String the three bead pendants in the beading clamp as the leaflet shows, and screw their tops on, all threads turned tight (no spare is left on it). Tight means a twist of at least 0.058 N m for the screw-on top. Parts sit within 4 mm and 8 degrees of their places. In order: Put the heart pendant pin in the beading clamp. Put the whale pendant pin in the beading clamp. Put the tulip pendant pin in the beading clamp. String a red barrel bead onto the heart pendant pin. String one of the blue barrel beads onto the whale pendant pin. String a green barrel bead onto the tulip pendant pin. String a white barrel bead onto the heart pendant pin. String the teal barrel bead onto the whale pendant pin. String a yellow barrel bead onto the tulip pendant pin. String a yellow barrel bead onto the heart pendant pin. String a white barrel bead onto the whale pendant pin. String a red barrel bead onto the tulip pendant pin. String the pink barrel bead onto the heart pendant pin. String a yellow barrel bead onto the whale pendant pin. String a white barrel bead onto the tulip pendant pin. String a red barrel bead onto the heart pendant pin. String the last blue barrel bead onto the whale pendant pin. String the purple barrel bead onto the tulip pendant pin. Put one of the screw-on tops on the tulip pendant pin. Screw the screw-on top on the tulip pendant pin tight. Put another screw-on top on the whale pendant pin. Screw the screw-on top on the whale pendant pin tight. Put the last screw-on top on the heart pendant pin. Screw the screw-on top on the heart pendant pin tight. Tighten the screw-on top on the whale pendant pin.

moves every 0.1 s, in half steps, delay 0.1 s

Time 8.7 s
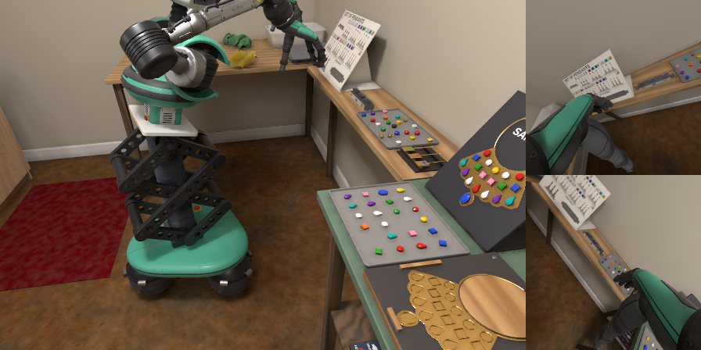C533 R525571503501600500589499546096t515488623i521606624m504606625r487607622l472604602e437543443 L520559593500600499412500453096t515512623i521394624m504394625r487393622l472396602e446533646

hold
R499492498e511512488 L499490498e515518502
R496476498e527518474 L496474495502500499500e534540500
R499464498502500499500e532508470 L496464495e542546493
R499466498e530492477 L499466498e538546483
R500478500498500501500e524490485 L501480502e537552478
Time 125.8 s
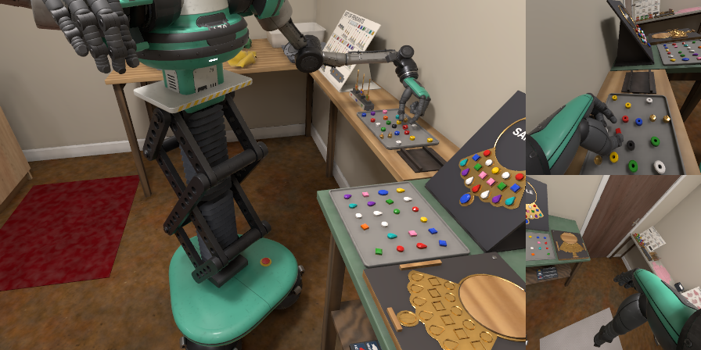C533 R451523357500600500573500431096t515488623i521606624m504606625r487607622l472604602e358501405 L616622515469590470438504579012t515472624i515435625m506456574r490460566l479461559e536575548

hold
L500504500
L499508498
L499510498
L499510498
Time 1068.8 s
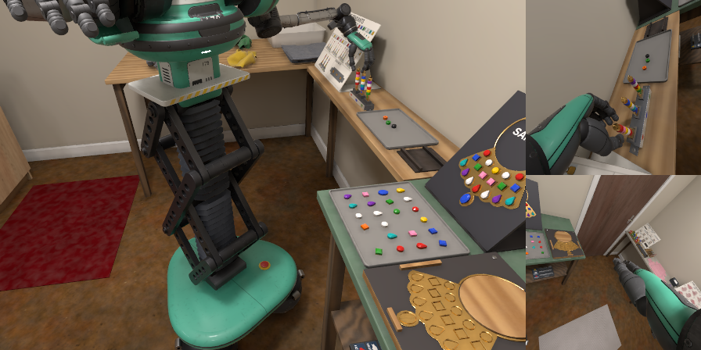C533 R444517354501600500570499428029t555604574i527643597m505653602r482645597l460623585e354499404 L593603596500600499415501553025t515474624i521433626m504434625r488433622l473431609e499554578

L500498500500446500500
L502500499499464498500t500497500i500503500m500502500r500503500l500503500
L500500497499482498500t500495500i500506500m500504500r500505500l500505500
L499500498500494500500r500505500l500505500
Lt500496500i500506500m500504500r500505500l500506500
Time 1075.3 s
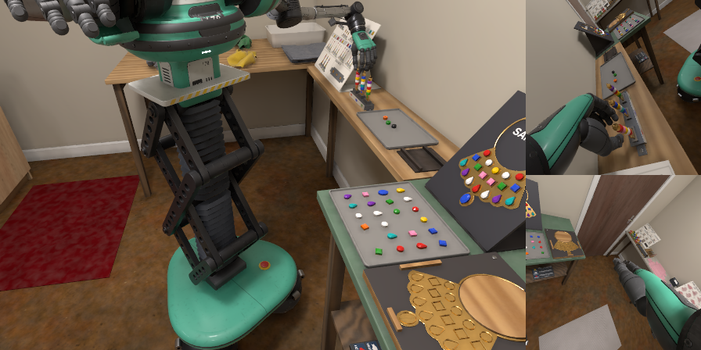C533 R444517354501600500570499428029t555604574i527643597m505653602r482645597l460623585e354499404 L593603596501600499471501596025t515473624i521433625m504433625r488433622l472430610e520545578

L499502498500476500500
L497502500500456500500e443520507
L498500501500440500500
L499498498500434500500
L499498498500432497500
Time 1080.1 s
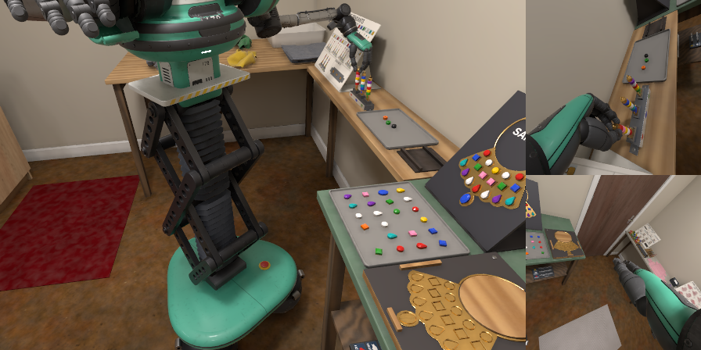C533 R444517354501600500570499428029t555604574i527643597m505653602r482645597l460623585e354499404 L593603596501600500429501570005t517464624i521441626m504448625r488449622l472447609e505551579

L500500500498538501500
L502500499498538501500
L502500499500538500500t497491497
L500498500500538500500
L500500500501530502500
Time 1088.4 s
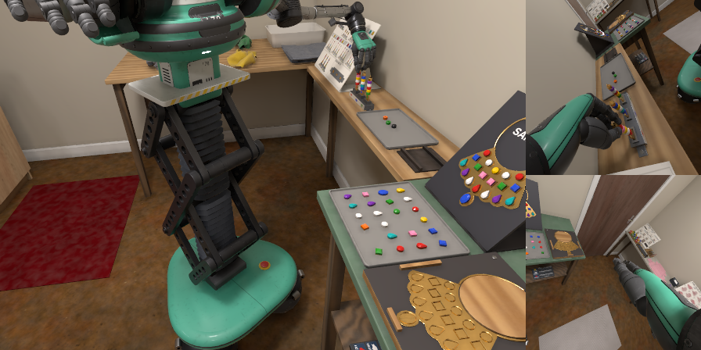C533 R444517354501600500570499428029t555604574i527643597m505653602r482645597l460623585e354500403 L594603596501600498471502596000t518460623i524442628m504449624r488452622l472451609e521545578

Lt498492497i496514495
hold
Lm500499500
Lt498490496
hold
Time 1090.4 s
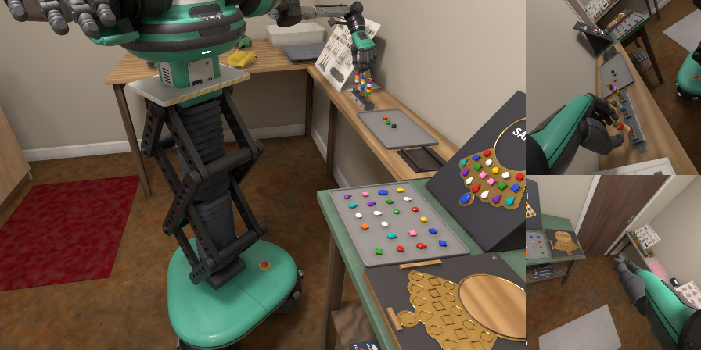C533 R444517354501600500570499428029t555604574i527643597m505653602r482645597l460623585e354500403 L593603597501600499471501596025t516473625i521433625m504433625r488433621l472431609e520544579

hold
L499500498500498500500
L499500498500488500500
L499498496500474500500e465508509
L499500496500456500500
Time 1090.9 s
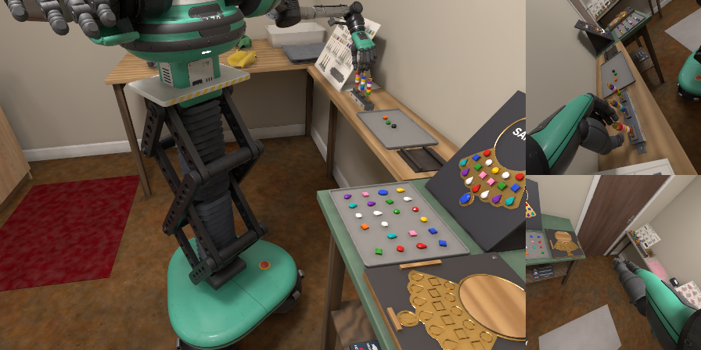C533 R444517354501600500570500428029t555604574i527643597m505653602r482645597l460623585e354499403 L593603597501600499465501594025t516473625i521433625m504433625r488432621l472431609e517546579

L497500497500440500500
L499500498500434500500
L500498497499432498500
L502500499499432498500
L502500499500434500500
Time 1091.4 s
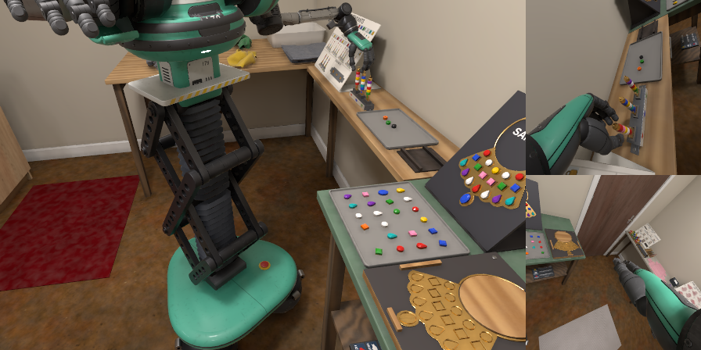C533 R444517354501600500570500428029t555604574i527643597m505653602r482645597l460623585e354499404 L593603596501600499420501560025t516473625i521433625m504433625r488432621l472431609e498552579

L502500499500446500500
L500500497500462500500t499497500i500502500m500502500r500502500l500502500e473524484
L500500497500478500500t499494500i500505500m500505500r500505500l500505500
Lm500505500
Lt500494500i500505500m500505500r500505500l500505500
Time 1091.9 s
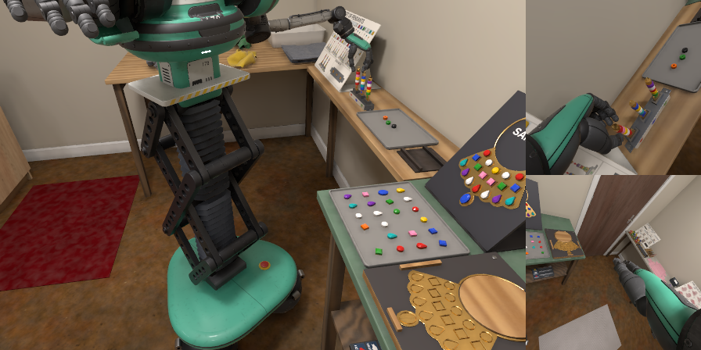C533 R444517354501600500570500428029t555604574i527643597m505653602r482645597l460623585e354499404 L593603596500600500403500526018t515469625i521436625m504436625r488435621l472434609e492556577

Lt500494500i500505500m500505500r500505500l500505500
Lt500494500i500505500m500505500r500505500
Lm500506500r500505500l501505500
Lt500500499i500500499m500506499r500505500l501505500
Lm500503500r500505500
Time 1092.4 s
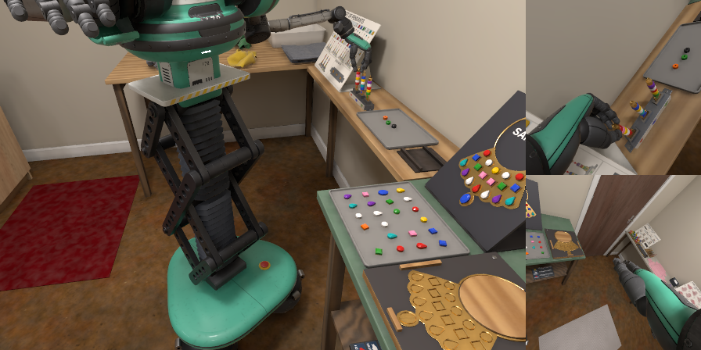C533 R444517354501600500570499428029t555604574i527643597m505653602r482645597l460623585e354499404 L593603596500600500403500526008t515464626i521440626m504443626r488443622l472441609e492556577

Lt501489497i500506498m500500499r500505500l500505500
Lt501483495i500509498m501502498l500503500
Lt501483495
Lt501486496i499510497m501504498
Lt502487496m500505498
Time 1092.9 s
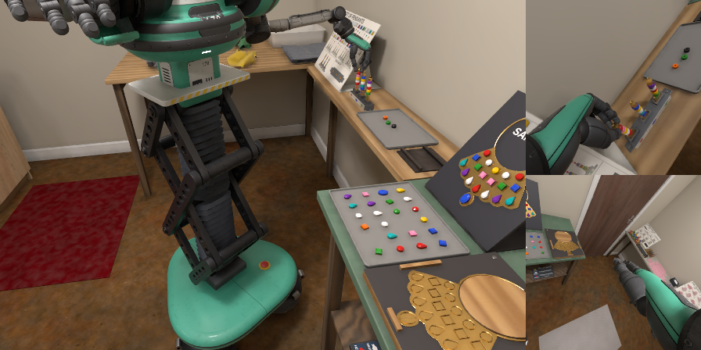C533 R444517354501600500570499428029t555604574i527643597m505653602r482645597l460623585e354499404 L593603596500600500403500526005t515462624i522440626m504444625r488448622l473447609e492556577

Li499511497
Lt502486495i499511496
Lt502485495
hold
L498500501500508500500i499511496
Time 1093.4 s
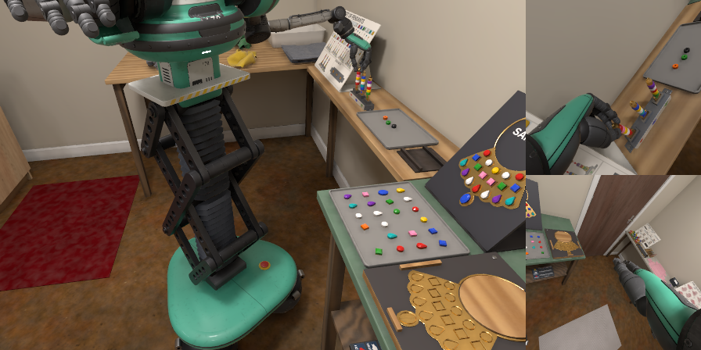C533 R444517354501600500570499428029t555604574i527643597m505653602r482645597l460623585e354499404 L593603596500600500403500526004t515462625i522441626m504445625r488448622l473447609e492556577

L498500501499516498500t502484494
L498500501499524498500i499512496
L500500503500534500500
L500500503500538500500t502484494
L500500500500538500500
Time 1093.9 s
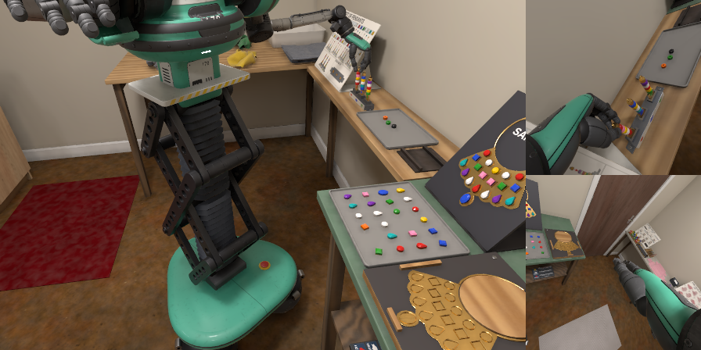C533 R444517354501600500570499428029t555604574i527643597m505653602r482645597l460623585e354499404 L593603596501600499412501547003t516461624i522440626m504445625r488448622l473447609e497555578

L498500501501538502500t500484494i498514495
L500500503501540502500
L501498502500540500500t498484494m501502499
L501498502500538500500
L500498500500538500500
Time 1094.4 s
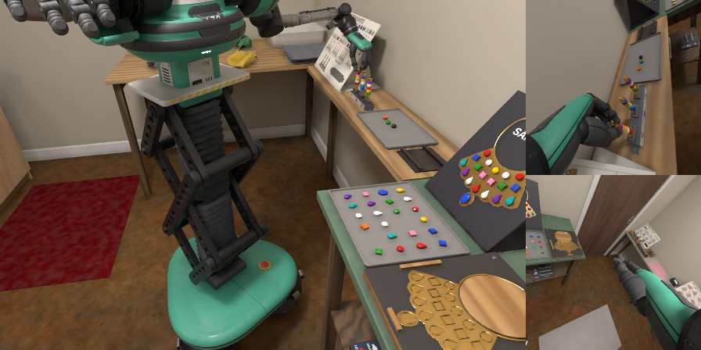C533 R444517354501600500570499428029t555604574i527643597m505653602r482645597l460623585e354499404 L593603597501600499434501575002t518460624i522440626m504446625r488448622l473447609e507551579

L502498499500538500500
L503498500500538500500
L501498502500538500500t496484494i498516494m500501500
L500500500500532500500
L502500499501522502500t494485494m500499500
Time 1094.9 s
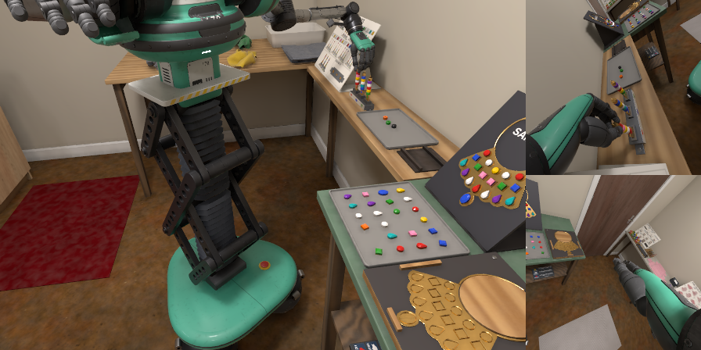C533 R444517354501600500570499428029t555604574i527643597m505653602r482645597l460623585e354499404 L593603597502600499464502593001t519459624i521439626m504448624r488448622l473447609e518546579

L502498499501512502500i499515494
hold
Lt492486494i499517494m500498501
hold
hold
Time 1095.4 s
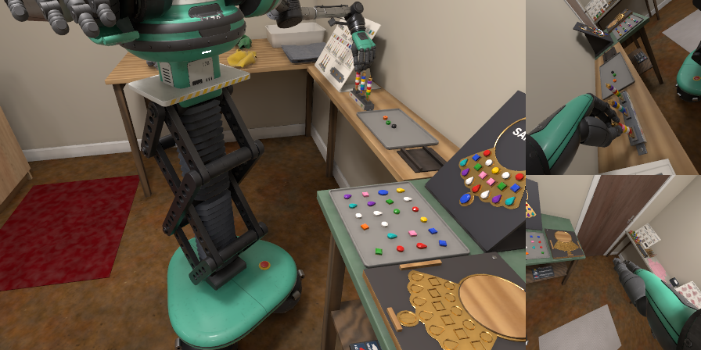C533 R444517354501600500570499428029t555604574i527643597m505653602r482645597l460623585e354499404 L593603597501600499472501596001t519459624i521438626m504448624r488448622l473447609e521545578

Lt495487495i499516495
hold
Lt502488496i499518494
hold
L498500501t503488496i498519493
hold
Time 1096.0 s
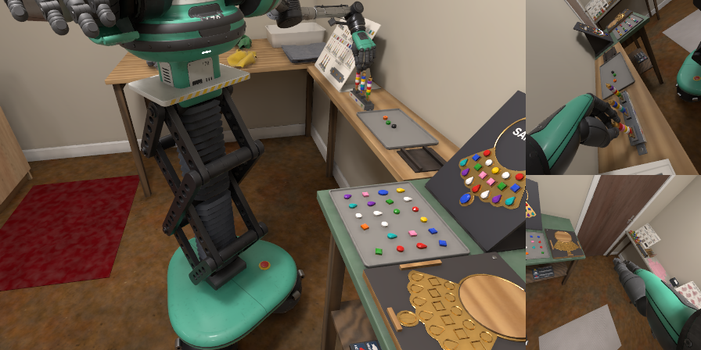C533 R444517354501600500570499428029t555604574i527643597m505653602r482645597l460623585e354499404 L593603597501600499472501596001t512458624i523439627m504447624r488448622l473447609e521545578

Lt504487495
Lt503489496i498515495
L500500503t501495498i499506498m500499500
L500500506t499500500i500499500
Lt500501500i500499500r500499500l500499500
Lt500502500i500499500m500497500r500497500l500497500
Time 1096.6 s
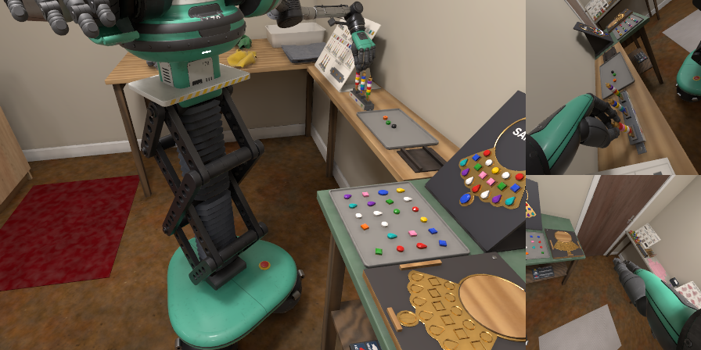C533 R444517354501600500570499428029t555604574i527643597m505653602r482645597l460623585e354499404 L593603597501600499471501596003t512459624i523436627m504447624r488448622l473447609e521545578

Lt500503500i500499499m500497500r500496500l500496500
Lt500505500i500497499m500493500r500494500l500494500
Lt501511501i499492499m500487501r500492499l500489500
Lt502511500i498494499m500489501r500492500l500489500
Li498498500r500491500l500491500
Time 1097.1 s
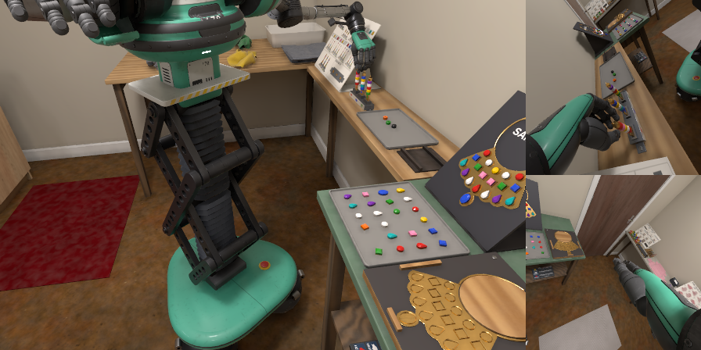C533 R444517354501600500570499428029t555604574i527643597m505653602r482645597l460623585e354499404 L593603597501600499472501596019t512467624i523431626m504437625r488441621l473437609e521545578

Lt502504500i499503500
Li500504500
hold
hold
hold
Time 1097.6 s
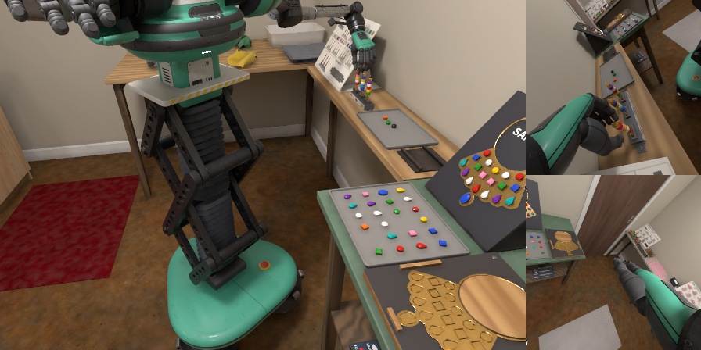C533 R444517354501600500570499428029t555604574i527643597m505653602r482645597l460623585e354499404 L593603597501600499472501596026t515474624i521433625m504433625r488433621l473431609e521545578

hold
L502500496500486500500
L502500493500468500500
L500500494500450500500
L497500497499434498500
L497500500499428498500e418530500
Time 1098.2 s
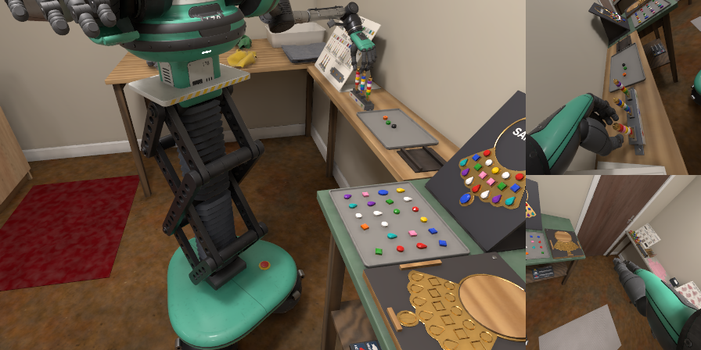C533 R444517354501600500570500428029t555604574i527643597m505653602r482645597l460623585e354499403 L593603596501600499440501580026t515474624i521433625m504433625r488433621l473431609e509551579

L497500500500426500500
L499500498500426500500
L500498497499430498500
L502498499499444498500
L502500499500460500500t500497500i500503500m500503500r500502500l500503500
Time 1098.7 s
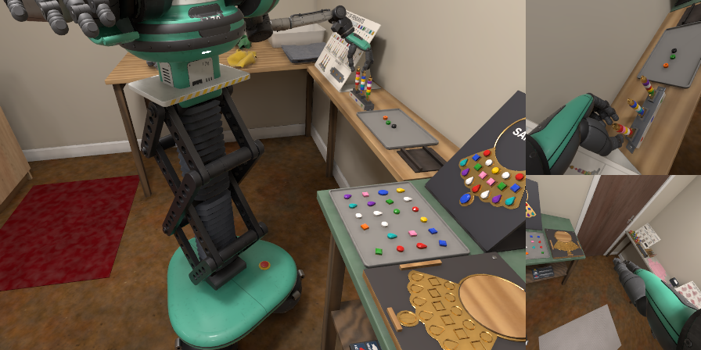C533 R444517354501600500570499428029t555604574i527643597m505653602r482645597l460623585e354500403 L593603596501600499404501528026t515474624i521433625m504433625r488433621l473431609e492556577

L500500500500480500500t500495500i500505500m500505500r500504500l500505500
L500500500500494500500t500495500i500505500
Lt500495500i500506500m500505500r500504500l500505500
Lt500496500i500506500m500505500r500504500l500505500
Lt500496500i500506500m500505500r500504500
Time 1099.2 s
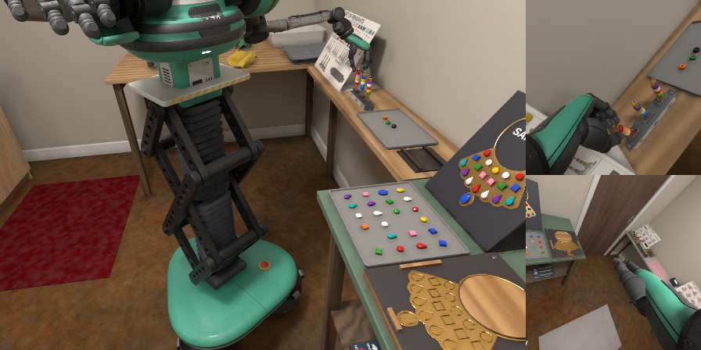C533 R444517354501600500570499428029t555604574i527643597m505653602r482645597l460623585e354500403 L593603596501600500402501519012t515467624i521440626m504440625r488438621l472438609e491557576

Lt500495500i500506500m500505500r500504500l500505500
Lt501500500i499501499m500505500r500504500l500505500
Lt500501500m500505500r500504500
Lm500505500r500504500l500505500
Lt501492498i500505499m500500499r500507500l500505500
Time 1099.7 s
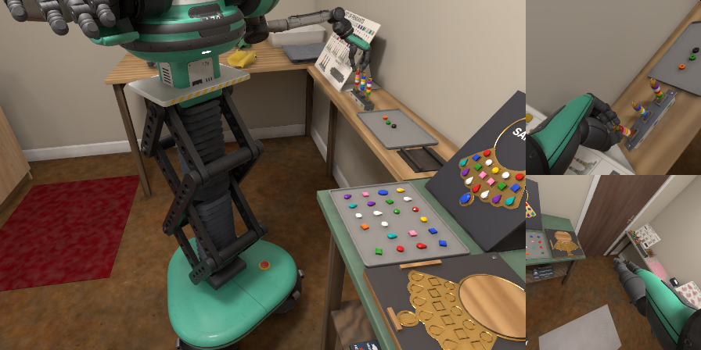C533 R444517354501600500570499428029t555604574i527643597m505653602r482645597l460623585e354500403 L593603596501600500402501519009t515468625i521442625m504447625r488445621l472444609e491557576

Lt501486496i500508498m500500498
Lt502481494i500511497m500501498
Lt502484495
Li499512496m501503499
Li498513495
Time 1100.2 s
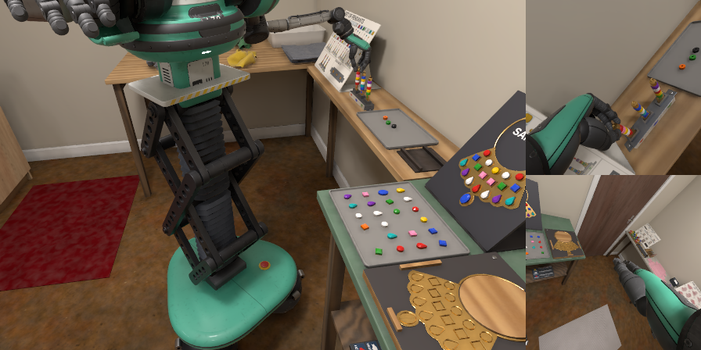C533 R444517354501600500570499428029t555604574i527643597m505653602r482645597l460623585e354500403 L593603596501600499402501519004t514463624i522442626m504447624r488450621l472448609e491557576

Lt502486495i498514495
Lt502485495
hold
L500500500500502500500
L500500500500508500500
L500500500500516500500
L500500500501528502500
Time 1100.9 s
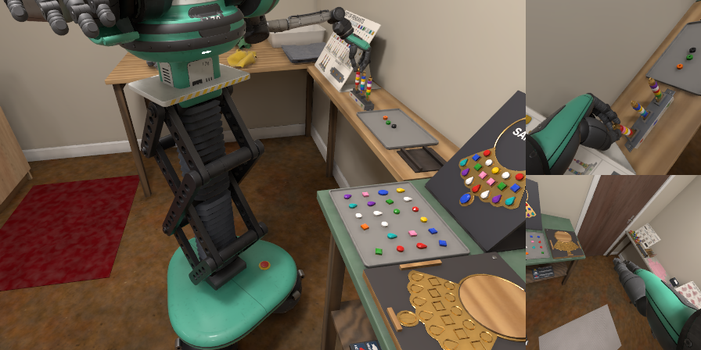C533 R444517354501600500570499428029t555604574i527643597m505653602r482645597l460623585e354500403 L593603596501600499403501525004t515464624i522442626m505447624r488450621l472448609e492556577

L500500500501536502500
L498500501500540500500
L500500500498542501500
L501500502498542501500
L500500500500542500500
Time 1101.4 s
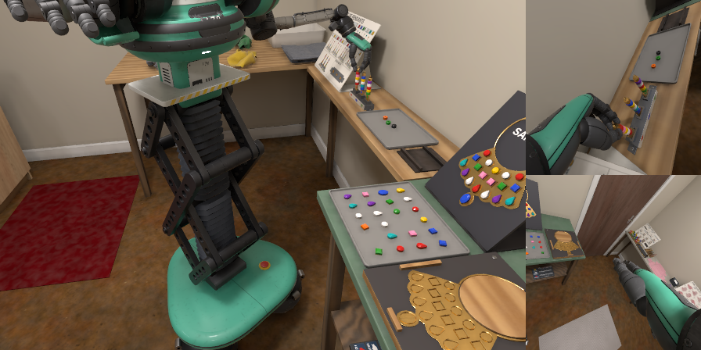C533 R444517354501600500570499428029t555604574i527643597m505653602r482645597l460623585e354500403 L593603596500600499419501559003t517463624i521441626m505449623r488450621l472448609e500553579

L500500500500542500500t499484494i499515494m500499500
L500500500500542500500
L501500502500540500500
L502500499500540500500t498486495m500499501
L502498499500542500500
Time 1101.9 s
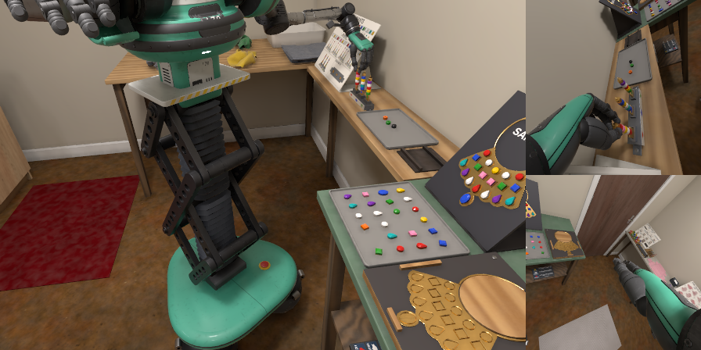C533 R444517354501600500570499428029t555604574i527643597m505653602r482645597l460623585e354500403 L593603596501600499447502585002t518462624i522441626m504449623r488450621l472448609e511549579

L501498502501540502500
L500500500501532502500t495487495i498517494m500498501
L502498499500522500500
L500498500500512500500
Li498516494
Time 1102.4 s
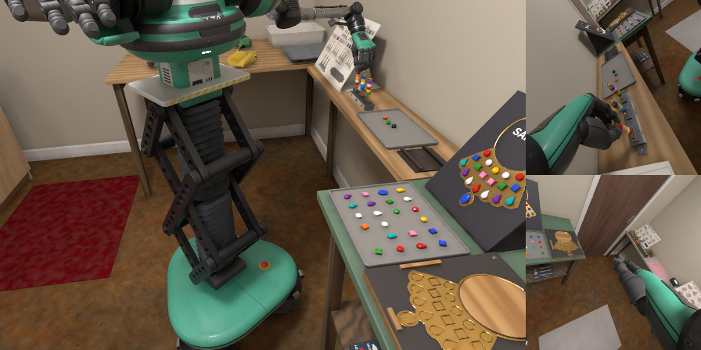C533 R444517354501600500570499428029t555604574i527643597m505653602r482645597l460623585e354500403 L593603596501600499471502596001t516461624i522440627m504450623r488450621l472448609e520545578

L500500500
hold
hold
hold
Lt502489496
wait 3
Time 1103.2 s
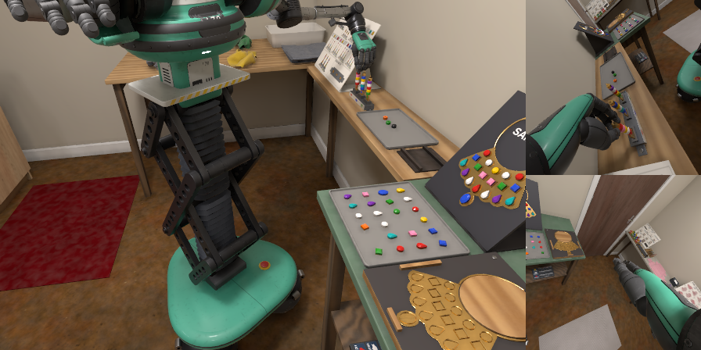C533 R444517354501600500570499428029t555604574i527643597m505653602r482645597l460623585e354500403 L593603596501600499471501596001t513461623i522440627m504450623r488450621l472448609e520545578

L500498503t501494498i499509497m500498501
L501498504502502499500t500499500i500501500m500499500
L501500504t500501500i500499500r500499500l500499500
Lt500502500i500499500m500498500r500498500l500498500
L500498500500498500500t500502499i499499499m500497500r500497500l500497500
Lt500503500i500498500m500496501r500496500l500496500
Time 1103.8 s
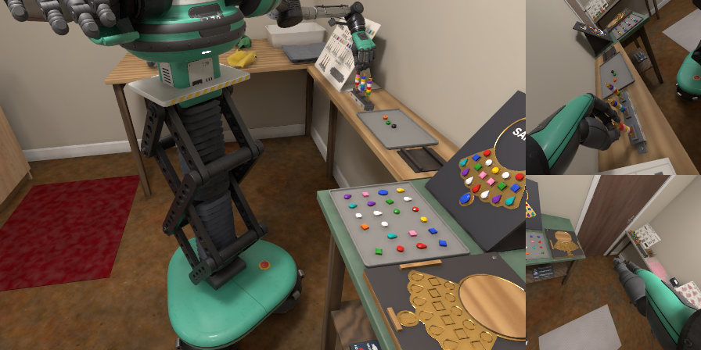C533 R444517354501600500570499428029t555604574i527643597m505653602r482645597l460623585e354500403 L594603597501600499472501596005t513463624i523437627m504449623r488449621l472447609e521545578

L500500500t501508500i499494498m500488501r500493499l500489500
Lt501509501i499494499m500487502r500488500l500490500
Li499497499r500488500l498488500
Lt501504501i499500500m500495501r500491501l500493500
hold
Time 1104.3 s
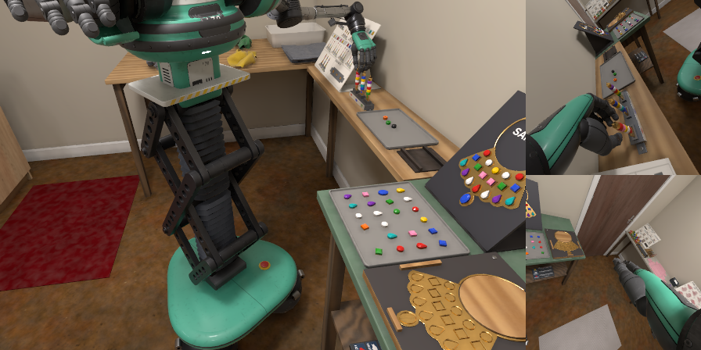C533 R444517354501600500570499428029t555604574i527643597m505653602r482645597l460623585e354500403 L594603597501600499471501596024t514472624i522432626m504435625r488436621l471434609e521545578

Lm500499500
Lr500499500l501499500
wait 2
L500500500500486500500
L499500498500470500500
L496500498500452500500e438522508
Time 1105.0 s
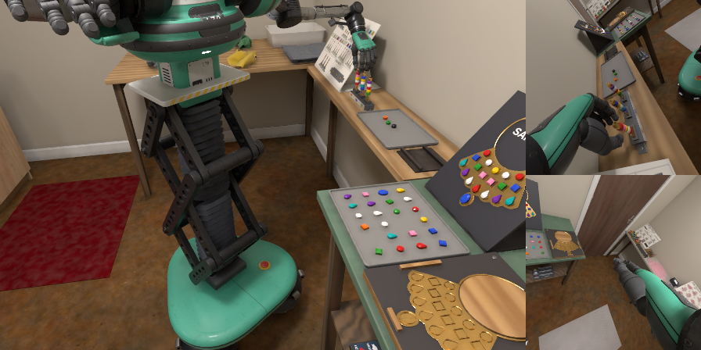C533 R444517354501600500570500428029t555604574i527643597m505653602r482645597l460623585e354500403 L594603597501600499464501593025t514473625i521433626m504434625r488433621l473431609e517547579

L496498498500436500500
L497498497499428498500
L500500497499426498500
L502500499500426500500
L502500499500430500500
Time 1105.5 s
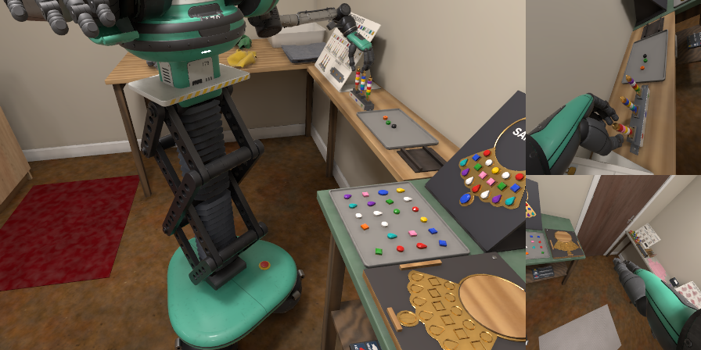C533 R444517354501600500570499428029t555604574i527643597m505653602r482645597l460623585e354499404 L593603597500600500416501555025t515473625i521433626m504434625r488433621l473431609e497554578

L500500497499444498500
L500500497499462498500t500496500i500504500m500502500r500503500l500502500
L500500500500480500500t500494500i500506500m500505500r500505500l500505500
L500500500i500506500
Lt500495500i500506500m500505500r500505500l500505500
